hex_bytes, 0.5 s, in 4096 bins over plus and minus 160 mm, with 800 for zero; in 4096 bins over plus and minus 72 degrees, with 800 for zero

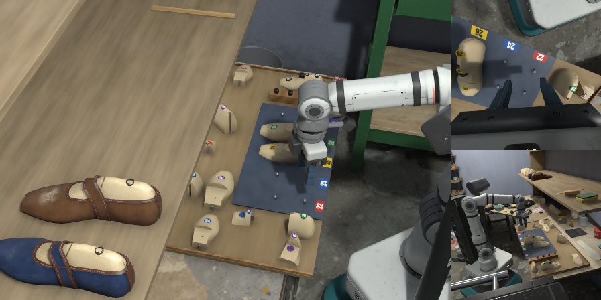R 198 1183 1140, 1 100 1, 22 1 -97, 50. Base. Camera 1293, 0 70 72, 100 0 0

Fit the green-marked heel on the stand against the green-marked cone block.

6ECC3F8947F77FDA6A8AD800800800
